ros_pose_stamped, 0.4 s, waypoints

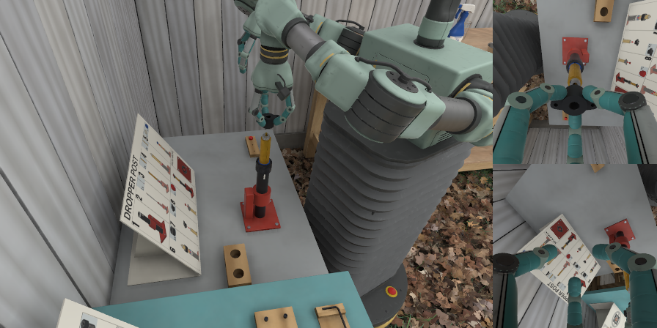R 355 -302 410, 29 -8 -95, -9 99 -10, 50, tips 0 -33 146, 29 16 146, -29 16 146. L 418 -89 374, 0 0 -100, 98 21 0, 27, tips 0 20 146, 17 -10 146, -22 -12 146. Base. Camera 797 451 799, -38 -65 -66, -87 49 3
right_pose: {position: {x: 0.3547, y: -0.3024, z: 0.4098}, orientation: {x: -0.050, y: 0.987, z: -0.046, w: 0.144}}
right_gripper: {position: 0.0502}
right_thumb: {thumb_x: 0.0000, thumb_y: -0.0332, thumb_z: 0.1460}
right_index: {index_x: 0.0287, index_y: 0.0164, index_z: 0.1462}
right_middle: {middle_x: -0.0287, middle_y: 0.0162, middle_z: 0.1463}
left_pose: {position: {x: 0.4179, y: -0.0894, z: 0.3742}, orientation: {x: 0.629, y: 0.778, z: 0.000, w: 0.002}}
left_gripper: {position: 0.0275}
left_thumb: {thumb_x: 0.0000, thumb_y: 0.0196, thumb_z: 0.1456}
left_index: {index_x: 0.0174, index_y: -0.0102, index_z: 0.1455}
left_middle: {middle_x: -0.0222, middle_y: -0.0124, middle_z: 0.1461}
base: {forward: 0.0000, left: 0.0000, turn_left: 0.000}

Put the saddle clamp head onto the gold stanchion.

right_pose: {position: {x: 0.3548, y: -0.3027, z: 0.4096}, orientation: {x: -0.050, y: 0.987, z: -0.046, w: 0.144}}
right_gripper: {position: 0.0494}
right_thumb: {thumb_x: 0.0000, thumb_y: -0.0333, thumb_z: 0.1460}
right_index: {index_x: 0.0280, index_y: 0.0165, index_z: 0.1461}
right_middle: {middle_x: -0.0279, middle_y: 0.0161, middle_z: 0.1462}
left_pose: {position: {x: 0.4192, y: -0.0900, z: 0.3589}, orientation: {x: 0.632, y: 0.775, z: 0.001, w: 0.003}}
left_gripper: {position: 0.0119}
left_thumb: {thumb_x: -0.0010, thumb_y: 0.0159, thumb_z: 0.1440}
left_index: {index_x: 0.0095, index_y: -0.0112, index_z: 0.1431}
left_middle: {middle_x: -0.0057, middle_y: -0.0031, middle_z: 0.1384}
base: {forward: 0.0001, left: 0.0000, turn_left: 0.000}
